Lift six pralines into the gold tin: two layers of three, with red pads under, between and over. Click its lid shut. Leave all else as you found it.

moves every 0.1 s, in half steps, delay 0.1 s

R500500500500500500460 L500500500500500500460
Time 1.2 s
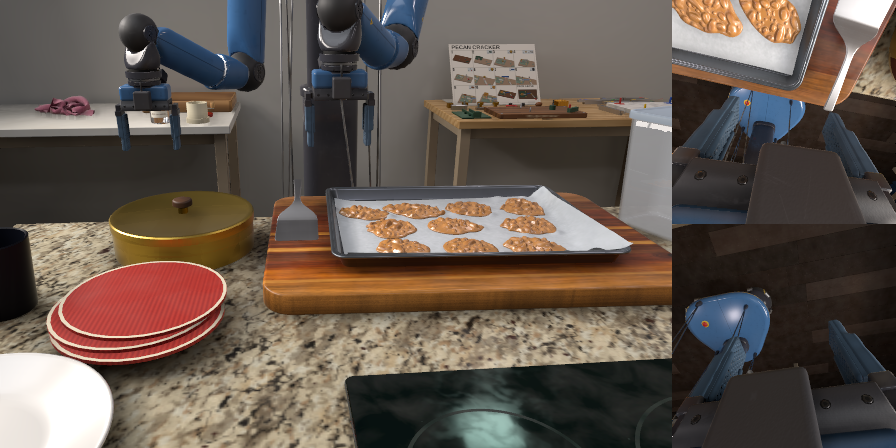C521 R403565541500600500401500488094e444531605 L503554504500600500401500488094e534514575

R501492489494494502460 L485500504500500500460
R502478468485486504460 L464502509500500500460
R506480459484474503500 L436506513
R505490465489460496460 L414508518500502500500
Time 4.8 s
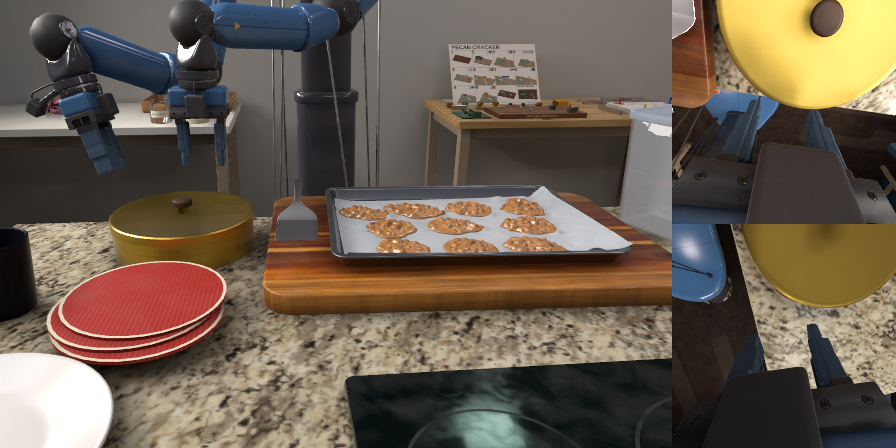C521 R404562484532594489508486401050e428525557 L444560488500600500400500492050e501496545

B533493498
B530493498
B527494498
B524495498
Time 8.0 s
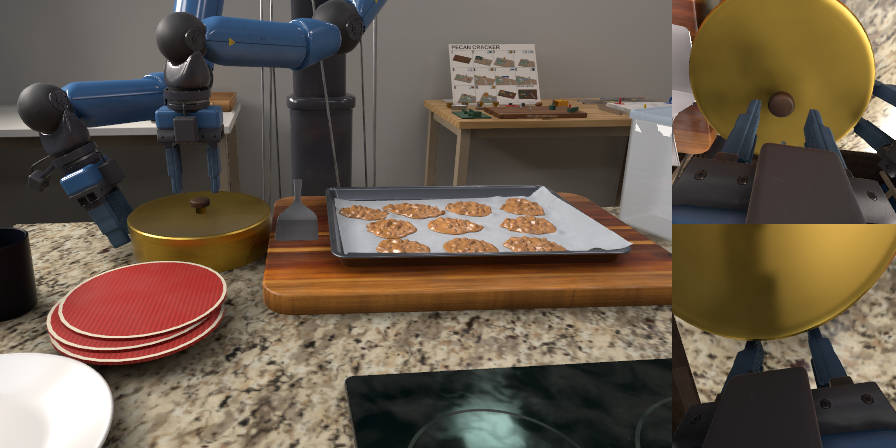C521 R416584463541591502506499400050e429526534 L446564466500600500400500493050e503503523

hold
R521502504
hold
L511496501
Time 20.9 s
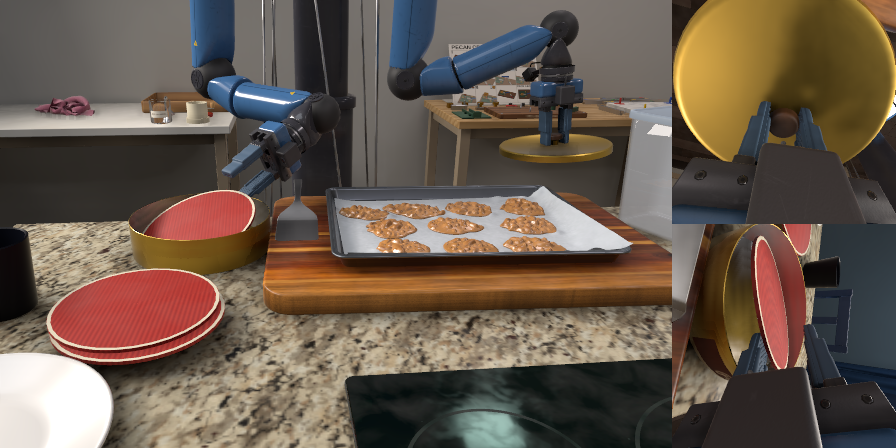C521 R458566477438542433471409469045e433530567 L620563550510599498402509484031e542531572

hold
hold
R497506500510500490500
R496512498522500480500
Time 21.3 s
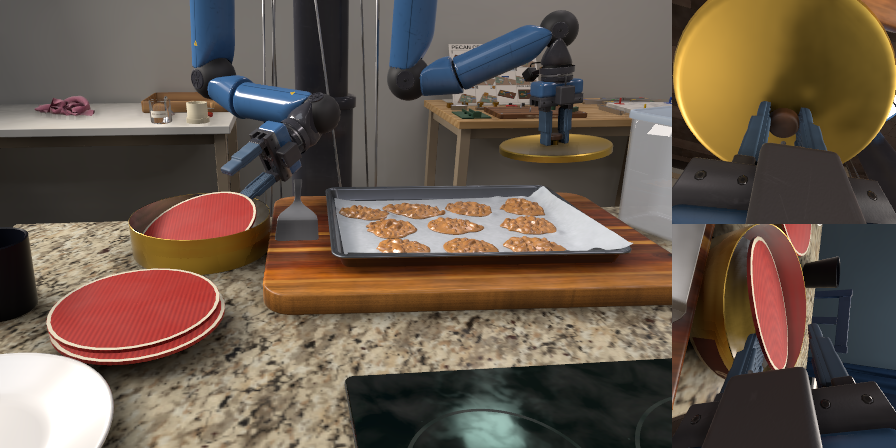C521 R458566477439543434470410468052e433530567 L620563550510599498402509484031e542531571

R496516495531500472500
R496518495536500468500
R497518497538500464500
R499520498539500463500
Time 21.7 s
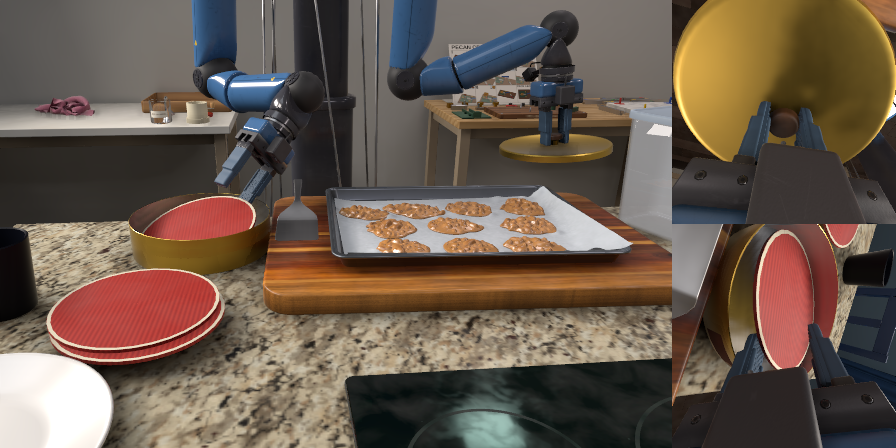C521 R457570477452570448452429448052e434530569 L620563550510599498402509484031e542531571

R500522500539500463500
R501526502539500463500
R504526502538500464500
R504526505538500467500
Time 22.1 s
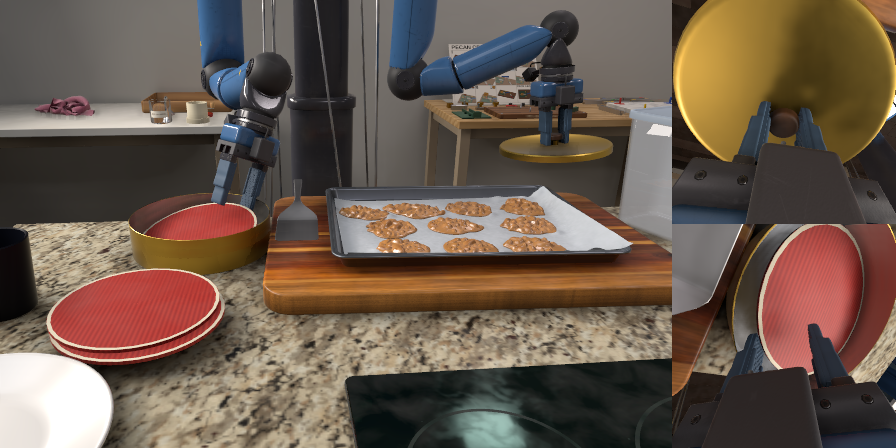C521 R457576477476593473436464432052e439531566 L620563550510599498402509484031e542531572

R503520503530500473500
R501508502520500481500
R503478503512500490500
R510448502505498496517
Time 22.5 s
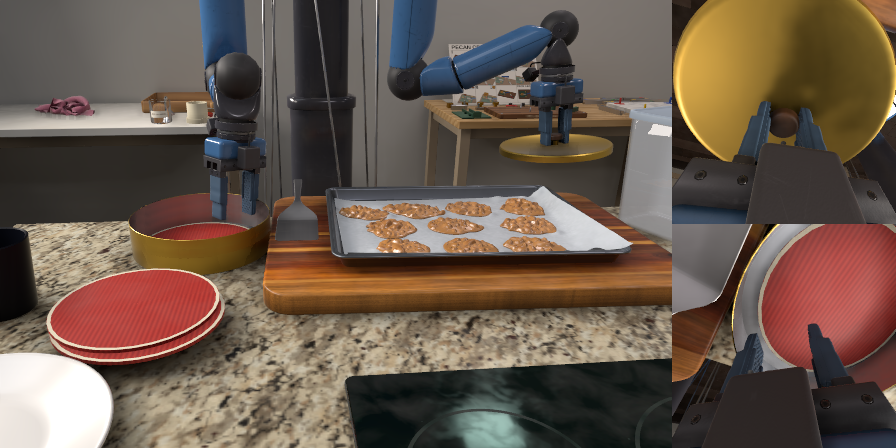C521 R458578477494600493432490427052e442531559 L620563549510599498402509484031e542531571

R542444504502492499500
R580458510502486499500
R605478512504482499500
R618496512506480498500
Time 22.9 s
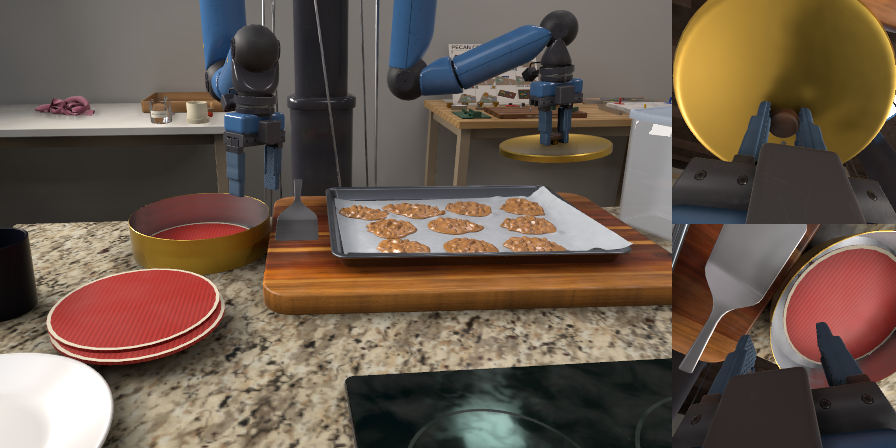C521 R470568479496600494438492422069e444531555 L620563550510599498402509484031e542531572

R624504513505480496500
R624504513505480496500
R619502514505480496500
R612502514505480496500
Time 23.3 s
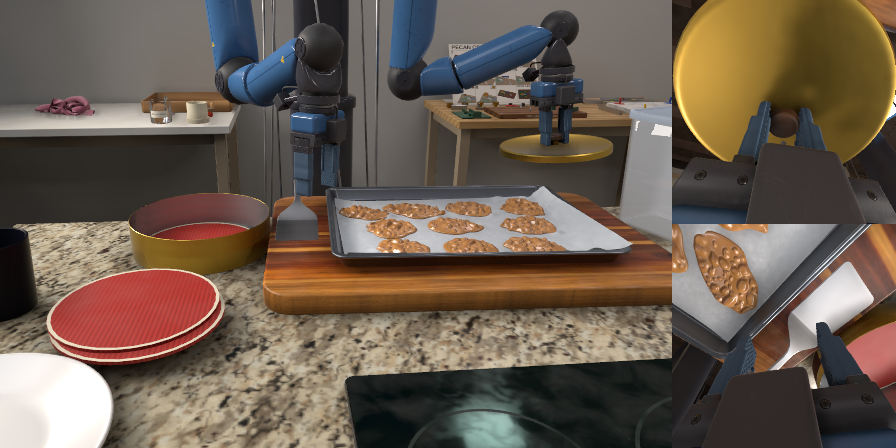C521 R497568481498600497451496413069e451530546 L620563549510599498402509484031e542531572

R591502511505484496500
R563502505502490496500
R531502503500494497500
hold
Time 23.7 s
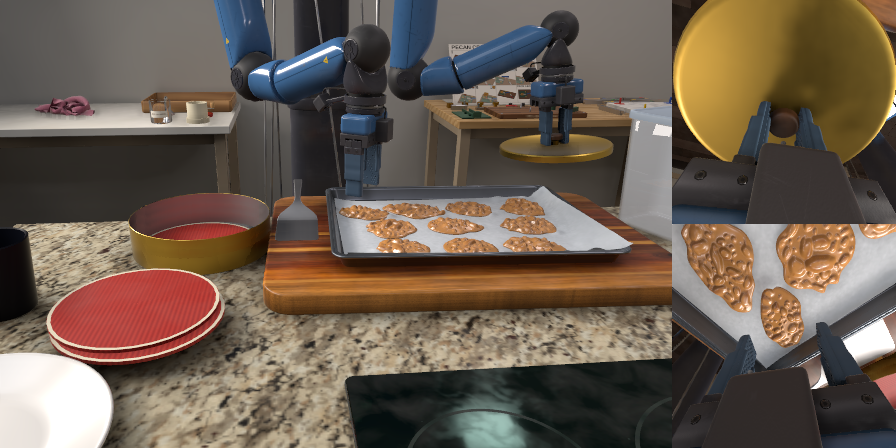C521 R515569483499600499460499408069e461527540 L621563549510600498402509484031e542531572

R500500500
hold
R500504500500500500496
R497524497
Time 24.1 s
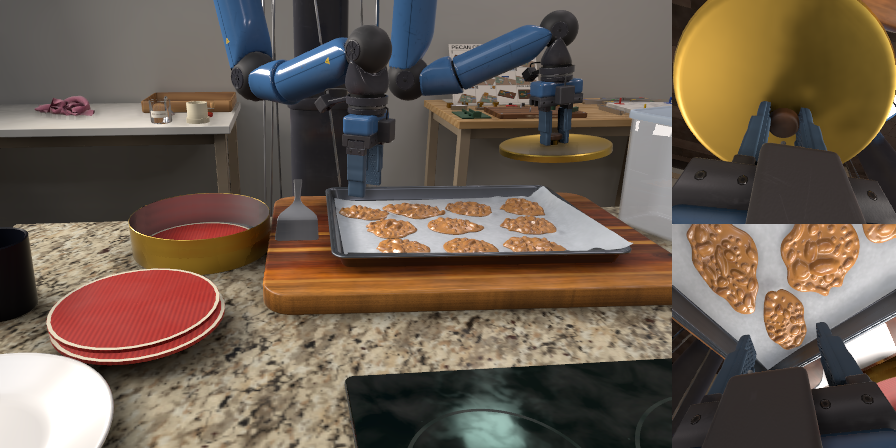C521 R515569483500600499461499408069e461527540 L620563550510599498402509484031e542531572

R496544495
R497548497
R499542498
R498528501
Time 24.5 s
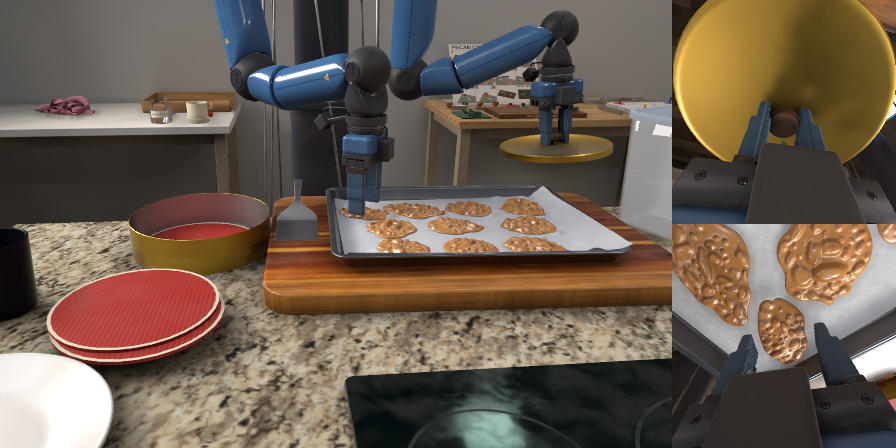C521 R515578482500600500461500408065e460527540 L620563549510599498402509484031e542531572

R498516501
hold
hold
hold
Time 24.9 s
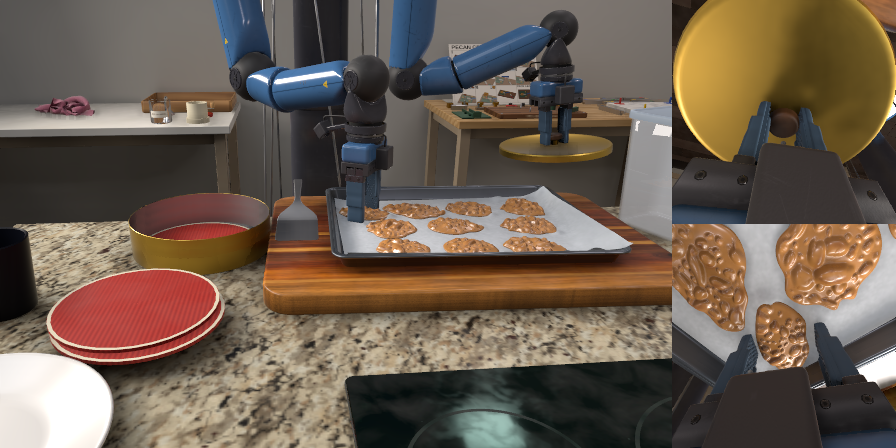C521 R515580482500600500461500408065e460527541 L620563550510599498402509484031e542531571

hold
R498504501500500500497
hold
hold
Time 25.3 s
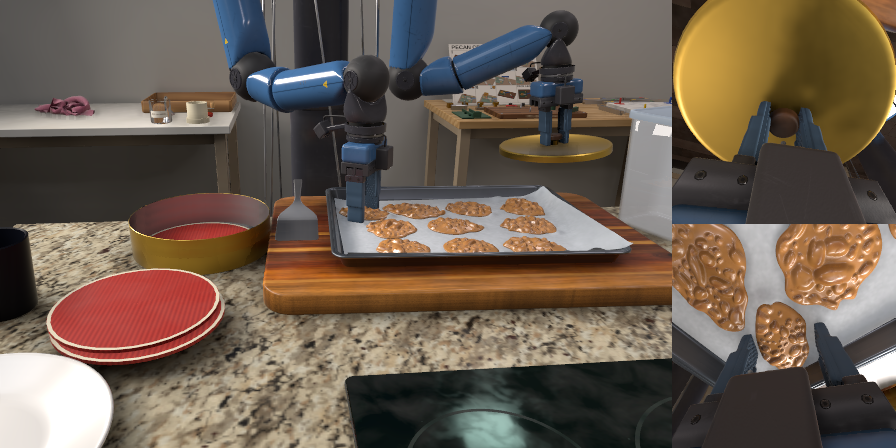C521 R514580482500600500461500408062e460527541 L620563550510599498402509484031e542531572

R498504501500502500497
hold
R500504500500500500497
hold
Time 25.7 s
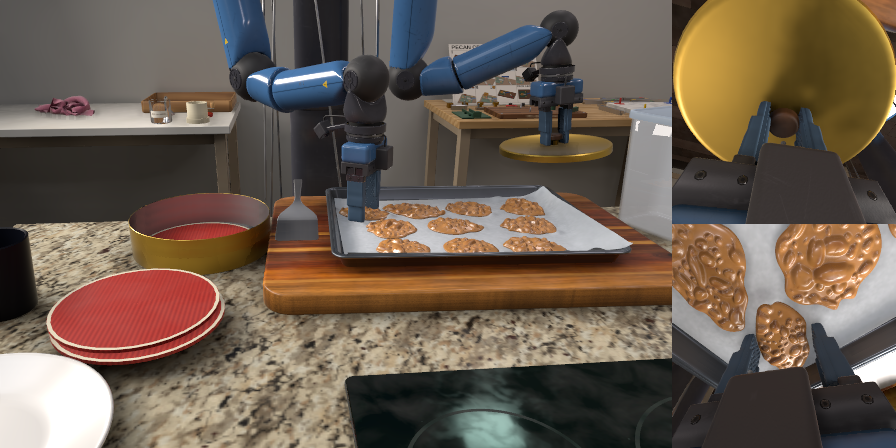C521 R515580482500600500460500408057e460527541 L620563550510599498402509484031e542531572

R500504500500500500497
hold
R498504501500500500497
hold
R498504501500500500497
R498504501500500500497
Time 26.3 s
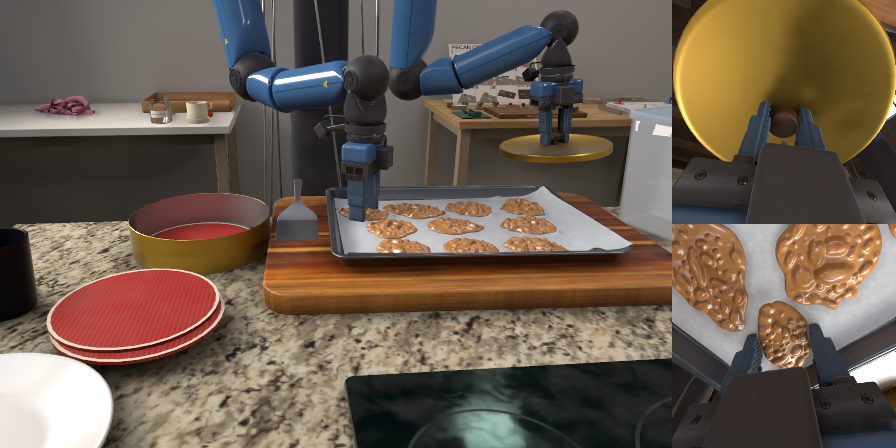C521 R515580482500600500460500408053e460527541 L620563550510599498402509484031e542531572

R500504500500500500497
R499504498500500500497
hold
R498502501500500500497
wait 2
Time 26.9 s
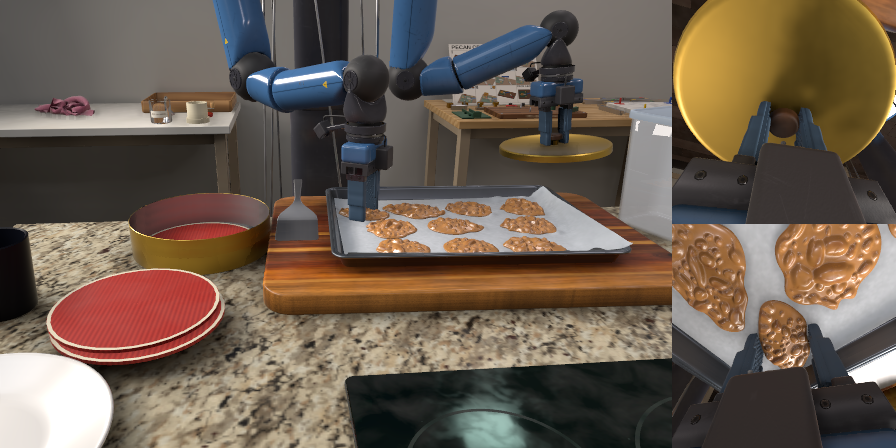C521 R514580482500600500460500408052e460527541 L620563550510599498402509484031e542531572

R498502501500500500497
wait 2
R498476501
R493450501500498500500
R466440497500496500500
